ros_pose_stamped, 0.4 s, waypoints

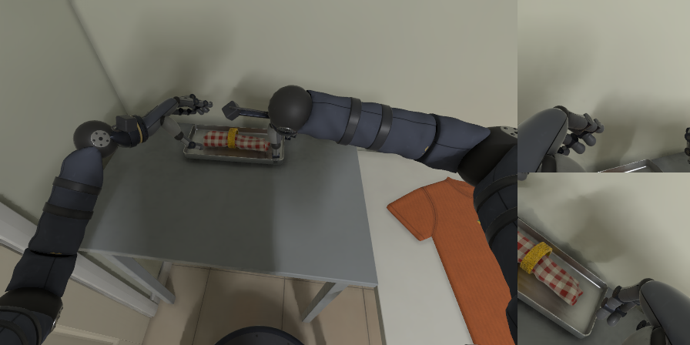R 560 -61 129, 0 2 -100, 99 -13 0, 56, tips 15 11 124, 24 82 126, 7 83 125, -9 40 66, -22 39 59. L 597 117 168, 13 -77 -63, -90 18 -40, 91, tips 21 6 122, 21 -104 125, 4 -96 125, -13 -93 121, -27 -93 108. Base. Camera 125 -3 584, 61 -2 -79, -4 -100 0
right_pose: {position: {x: 0.5605, y: -0.0614, z: 0.1292}, orientation: {x: -0.751, y: -0.661, z: -0.005, w: 0.005}}
right_gripper: {position: 0.0560}
right_thumb: {thumb_x: 0.0145, thumb_y: 0.0113, thumb_z: 0.1244}
right_index: {index_x: 0.0239, index_y: 0.0817, index_z: 0.1259}
right_middle: {middle_x: 0.0066, middle_y: 0.0829, middle_z: 0.1253}
right_ring: {ring_x: -0.0095, ring_y: 0.0399, ring_z: 0.0655}
right_little: {little_x: -0.0217, little_y: 0.0394, little_z: 0.0592}
left_pose: {position: {x: 0.5975, y: 0.1168, z: 0.1683}, orientation: {x: 0.509, y: -0.746, z: 0.391, w: 0.179}}
left_gripper: {position: 0.0911}
left_thumb: {thumb_x: 0.0206, thumb_y: 0.0060, thumb_z: 0.1219}
left_index: {index_x: 0.0215, index_y: -0.1043, index_z: 0.1247}
left_middle: {middle_x: 0.0036, middle_y: -0.0959, middle_z: 0.1251}
left_ring: {ring_x: -0.0126, ring_y: -0.0927, ring_z: 0.1212}
left_little: {little_x: -0.0272, little_y: -0.0929, little_z: 0.1079}
base: {forward: 0.0000, left: 0.0000, turn_left: 0.000}

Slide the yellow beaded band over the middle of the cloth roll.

finished: true
